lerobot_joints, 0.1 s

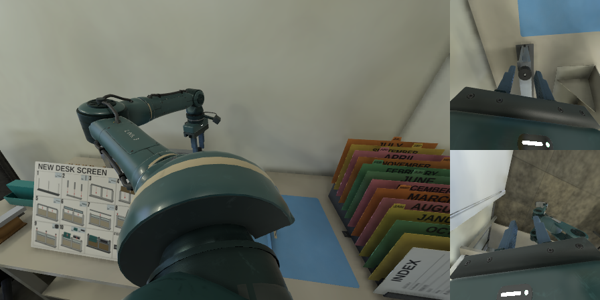R joints 103 95 -82 133 -76 106 114, 276 -371 290, 0 0 -100, -96 -28 0, 34. L joints 77 134 -83 87 99 -88 -82, 44 697 241, 0 0 -100, -57 -82 0, 40. Torso joints 414. Base. Head 80 31. Camera 46 89 586, 16 85 -51, 98 -18 0
{"right_j1.pos": 103.2, "right_j2.pos": 94.6, "right_j3.pos": -82.0, "right_j4.pos": 132.7, "right_j5.pos": -76.2, "right_j6.pos": 106.4, "right_j7.pos": 113.8, "right_grip.pos": 31, "left_j1.pos": 77.0, "left_j2.pos": 134.3, "left_j3.pos": -83.3, "left_j4.pos": 86.9, "left_j5.pos": 99.3, "left_j6.pos": -87.9, "left_j7.pos": -81.6, "left_grip.pos": 36, "t1.pos": 413.9, "forward.pos": 0.0, "left.pos": 0.0, "turn_left.pos": 0.0, "pan.pos": 79.6, "tilt.pos": 30.7}

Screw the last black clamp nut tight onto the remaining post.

{"right_j1.pos": 103.2, "right_j2.pos": 94.7, "right_j3.pos": -82.1, "right_j4.pos": 132.7, "right_j5.pos": -76.2, "right_j6.pos": 106.3, "right_j7.pos": 113.7, "right_grip.pos": 31, "left_j1.pos": 75.7, "left_j2.pos": 134.5, "left_j3.pos": -80.5, "left_j4.pos": 86.5, "left_j5.pos": 100.1, "left_j6.pos": -89.9, "left_j7.pos": -81.3, "left_grip.pos": 40, "t1.pos": 413.9, "forward.pos": 0.0, "left.pos": 0.0, "turn_left.pos": 0.0, "pan.pos": 79.6, "tilt.pos": 30.7}
